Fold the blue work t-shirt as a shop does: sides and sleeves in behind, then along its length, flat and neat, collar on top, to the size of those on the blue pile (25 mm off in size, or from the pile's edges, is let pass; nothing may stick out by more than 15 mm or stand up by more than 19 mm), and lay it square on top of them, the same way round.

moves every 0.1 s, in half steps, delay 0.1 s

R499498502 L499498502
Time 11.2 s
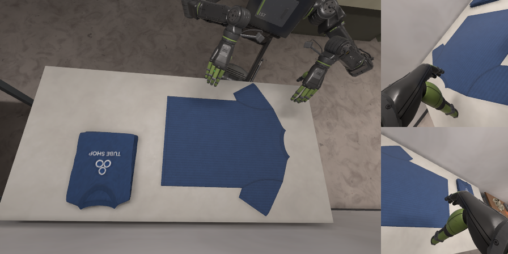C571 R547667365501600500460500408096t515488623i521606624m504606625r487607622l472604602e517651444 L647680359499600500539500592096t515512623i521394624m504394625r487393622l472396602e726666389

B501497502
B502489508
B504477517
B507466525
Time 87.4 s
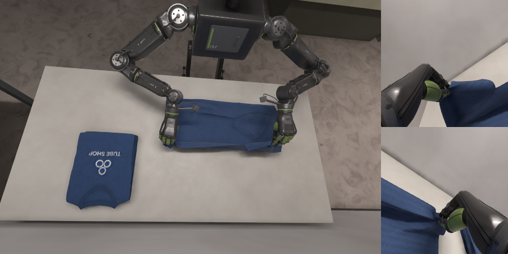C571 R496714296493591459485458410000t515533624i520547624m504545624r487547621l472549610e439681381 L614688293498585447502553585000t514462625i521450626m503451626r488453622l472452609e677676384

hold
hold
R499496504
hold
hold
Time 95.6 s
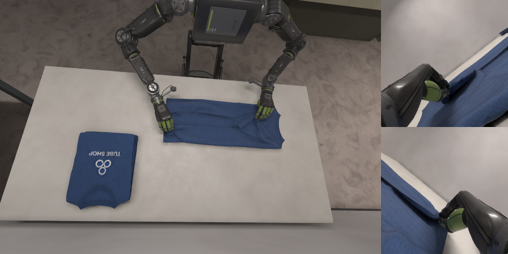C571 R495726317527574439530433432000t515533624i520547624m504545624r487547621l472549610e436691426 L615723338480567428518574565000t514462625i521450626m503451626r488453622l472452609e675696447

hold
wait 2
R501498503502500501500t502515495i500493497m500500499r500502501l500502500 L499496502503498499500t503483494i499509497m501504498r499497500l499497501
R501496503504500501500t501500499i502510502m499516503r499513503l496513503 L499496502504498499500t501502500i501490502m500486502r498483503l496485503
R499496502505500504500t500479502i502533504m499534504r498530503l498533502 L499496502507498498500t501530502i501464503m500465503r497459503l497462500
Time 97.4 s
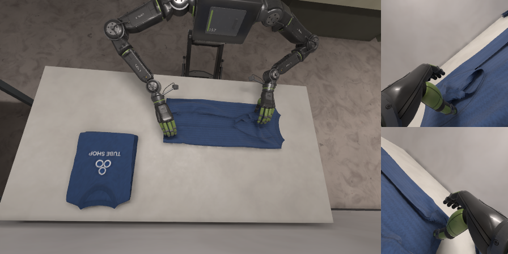C571 R494723318517589458534455417075t515502625i521592626m504592626r487593621l473590609e431665411 L615720338493586450511550586090t515506624i521401625m504401625r488400622l472401605e681685431

R500484500520502509500 L496486499524486498500
R498484499520502509500 L496486499524486498500
R498486499518504509500 L496488499523486500500
R501488498519504507500 L496490499523486500500
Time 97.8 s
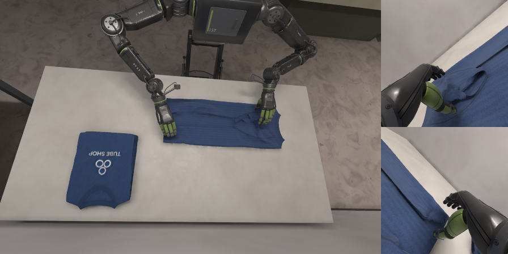C571 R494720318511595472535470411075t515502625i521592626m504592626r487593621l473590609e433654405 L614718338499594467502534594089t515505624i521401625m504401625r488400622l472401605e677688422

R501490498521502507500 L499492497523488502500e482504460
R501490498521502507500 L499492497523490502500e484500461
R501492498521504507500 L499492496523490502500
R499494497521504507500 L497494497522490504500
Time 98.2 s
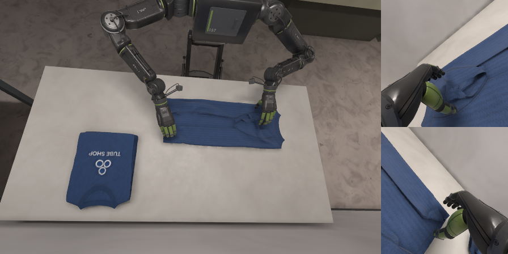C571 R494719318505599487534486407075t515502625i521592626m504592626r487593621l473590609e437647399 L614717338500599484493516598089t515505624i521401625m504401625r488400622l472401605e674689413

R499492497519504507500 L497494497522488504500
R501494498519502507500 L499494496520490503500
R501494498519502507500 L498494495520492503500
R499494497516504508500 L499496497520492503500
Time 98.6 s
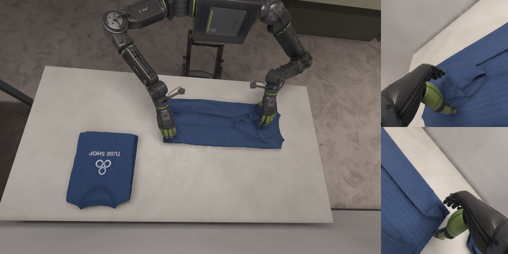C571 R494718318500600502532502405075t515502625i521592626m504592626r487593621l473590609e441643394 L613716337499600500486499599089t515505624i521401625m504401625r488400622l472401605e669689406

R499496497514504507500 L499498496518492502500
R499496496513502505500 L499498496515492501500
R499496496513502505500 L499498497514492503500
R501498498511502504500 L499498497512492502500
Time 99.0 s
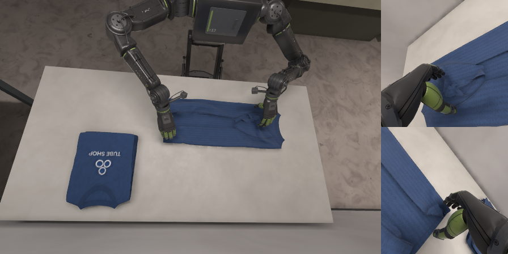C571 R493718317496599514530514406075t515502625i521592626m504592626r487593621l473590609e445641390 L613716337497599514480486597089t515505624i521401625m504401625r488400622l472401605e665690401

R500498500509502503500 L499496497510494501500
L498496499506498500500
L499498502
hold
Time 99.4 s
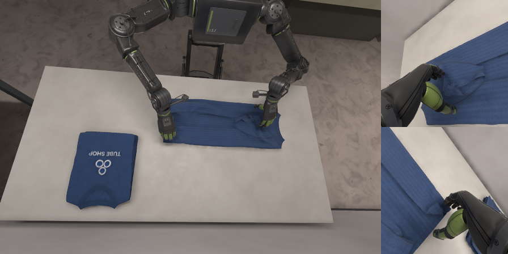C571 R493718317494598520528520406075t515502625i521592626m504592626r487593621l473590609e446641389 L612716336495598520477479595089t515505624i521401625m504401625r488400622l472401605e663690399

hold
hold
hold
L502498501
L502500501
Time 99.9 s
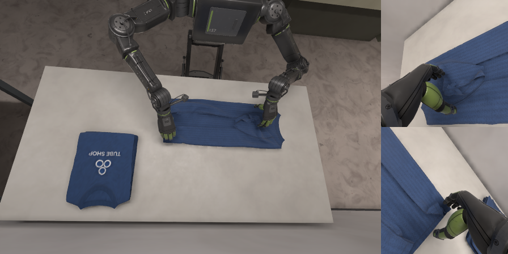C571 R493718317494598520528520406075t515502625i521592626m504592626r487593621l473590609e446641389 L613716336495598520477480595089t515505624i521401625m504401625r488400622l472401605e664690399

hold
hold
hold
R508500494500492500500 L499502502
R517504487500482500500 L499506502500502500500
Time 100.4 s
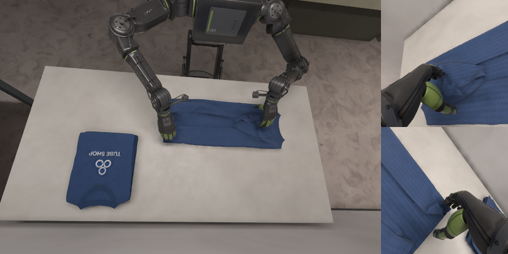C571 R493718317494598520529520406075t515502625i521592626m504592626r487593621l473590609e447642388 L613716336495598520477480595089t515505624i521401625m504401625r488400622l472401605e664690399

R518506485500480500500 L499508502
R515506486500480500500 L499508502500502500500
R514506490500480500500e519504483 L497508501500504500500
R512506491500480500500e515506488 L497508503
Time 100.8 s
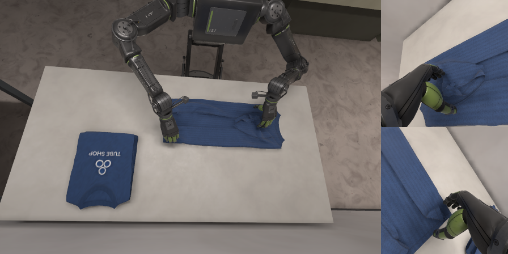C571 R497720313491598519543521412075t515502625i521592626m504592626r487593621l473590609e451644385 L612718336496598520478479595089t515505624i521401625m504401625r488400622l472401605e664690400

R509506493497480501500 L499508504500502500500
R505508498500480500500 L499508504500504500500
R504506499500480500500 L497508501
R502508501500482500500 L497510503500502500500
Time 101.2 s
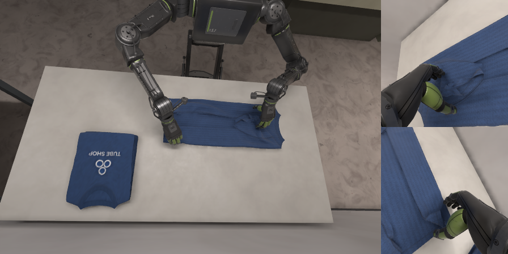C571 R498722312488598517556521420075t515502625i521592626m504592626r487593621l473590609e452647383 L612720336496598520481479596089t515505624i521401625m504401625r488400622l472401605e664691400

R501510503500486500500 L498510506500502500500
R497512503498492499500 L500510506500504500500
R495512507498494499500 L501512509
R492512510500494500500 L502512513500504500500
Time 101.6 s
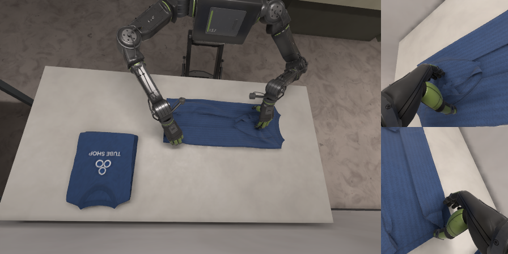C571 R498725312487598516563520425075t515502625i521592626m504592626r487593621l473590609e452649383 L612723337497598521483479596089t515505624i521401625m504401625r488400622l472401605e664692402

R492508510500494500500 L502506513
R490504511500496500500 L501502515500502500500
R488500515 L500500517499502502500
R486500516 L500500519
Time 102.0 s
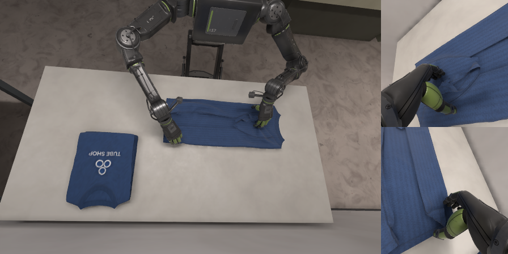C571 R496726314486598515566520428075t515502625i521592626m504592626r487593621l473590609e450650385 L612725340497598521485479597089t515505624i521401625m504401625r488400622l472401605e666692405

R484498520 L498498523500502500500
R482498521 L500498525
R482498521 L500498525500502500500
R479500522 L499498527500504500500
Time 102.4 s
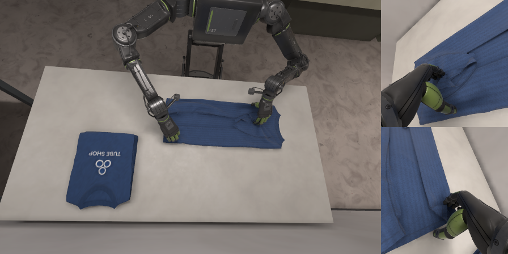C571 R493727318486598515566520428075t515502625i521592626m504592626r487593621l473590609e446650388 L612725344497598521486479597090t515505624i521401625m504401625r488400622l472401605e668692407

R479498522500498500500 L499498527
R482498521 L500498525
R484498522e489490513 L498498525
R484498520e489492513 L498498523e508494507
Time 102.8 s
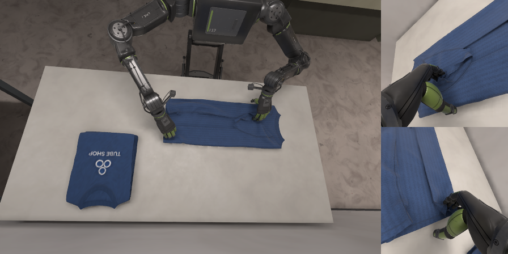C571 R488727322486598515567520428075t515502625i521592626m504592626r487593621l473590609e442649392 L612725350497598520488479597090t515505624i521401625m504401625r488400622l472401605e670692410

R483498517 L500498523502502501500
R483498517502500501500 L500498523
R485498518 L498498523503500499500
R485498518 L499498521503500499500
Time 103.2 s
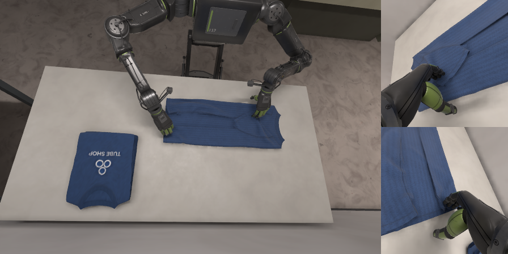C571 R485727326486598516567521428075t515502625i521592626m504592626r487593621l473590609e439649396 L611725355497598521489478597090t515505624i521401625m504401625r488400622l472401605e672690412

R485498518 L499498521502500501500
R486498516501500503500 L499498521502500501500
R488498515 L499498521502500501500
R488498515 L500496519502500501500
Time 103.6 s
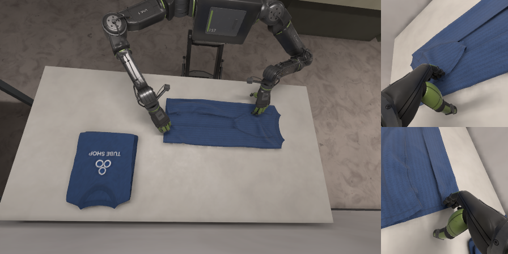C571 R482727329485598516566522429075t515502625i521592626m504592626r487593621l473590609e437649399 L611725359497597523489477597090t515505624i521401625m504401625r488400622l472401605e673690414

R489494513 L500494517504500501500
R489490513502500501500 L498490516
R492486512 L499486515503500499500
R492482510 L499484515503500499500
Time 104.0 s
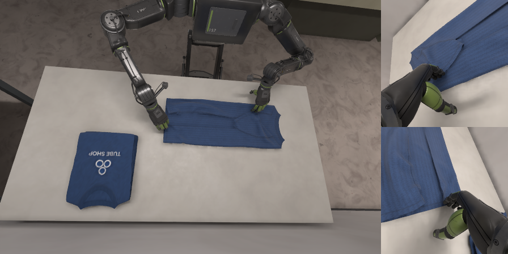C571 R479726332485597517566523429075t515502625i521592626m504592626r487593621l473590609e435648402 L611724363497597525489475596090t515505624i521401625m504401625r488400622l472401605e674689414

R492480510501500503500 L497482514504500501500
R494480511 L500480513
R497486508 L501486509
hold
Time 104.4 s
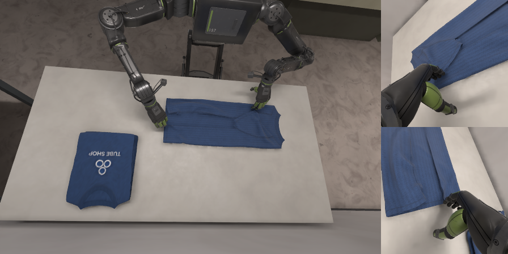C571 R478722334484597517566524429075t515502625i521592626m504592626r487593621l473590609e434647404 L611720365497596527489473596090t515505624i521401625m504401625r488400622l472401605e674688414

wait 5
R502498501
hold
hold
hold
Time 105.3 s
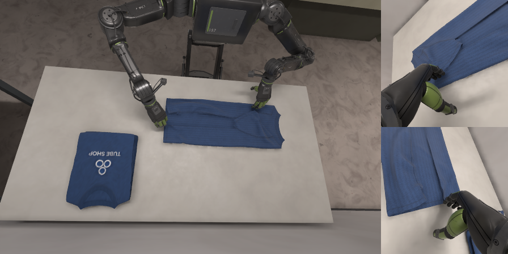C571 R478722334484597518566524429075t515502625i521592626m504592626r487593621l473590609e434647403 L611720365497596527489473596090t515505624i521401625m504401625r488400622l472401605e674688414

R506494513499498497500t500511500i500489500m500488500r500487500l500496500 L490494492500506500500t500487500i500513500m500512500r500512500l500510504
R512490521499494497500l500496500 L481488483497514501500
R512486526497492497500t500511500i500490500m500489500r500489500l499498500 L476486479496518501500t500488500i500512500m500512500r500511500l500511503
R515486529497490497500t500502500i500499500m500499500l499497499 L474486478495520502500t500489500i500510500m500512500r500511500l500504500
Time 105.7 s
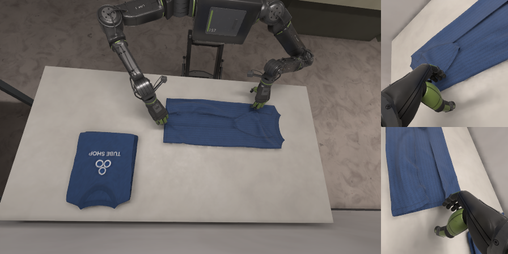C571 R480720337485598516569522431053t515512625i521581626m504580626r487580621l474583611e432647406 L607718362499597526497474597064t515493624i521414625m504413625r488412622l473414610e671689410

R519484530497490497500t500508499i500496499m500498499 L468484476495522502500t500495500i500503500m500501500r500507500l500503499
R521484531497490497500t500499500i500498500l499499498e493494514 L467484473493524502500t500497500i500504500m500504500r500503500l499497498
R520484533498488495500t500506499i500495499m500496499l499500499e492492516 L463484472493526502500t500499500r500503500l499502498
R523486536498488495500t500499500i500500501m500499500 L459484471492526504500t501492500i500506500m500505500
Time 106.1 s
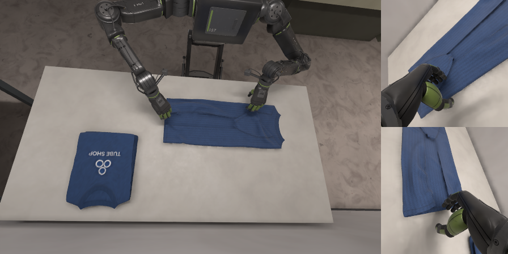C571 R484717344486598512575518437047t515516624i521578625m504578625r487579621l472581609e430646410 L600715356502598521515479597053t515487624i521420625m504419626r488419622l473416609e667690403

R525486536498488495500i500501500 L456486469492528504500t500498500i500501500m500501500l500503500
R526486535498486495500 L454486469492530504500t500492499i500505499m500503499
R528486535496486494500 L454488469492530504500t500502500i500499500m500501500
R528488535496486494500 L452488468490532503500
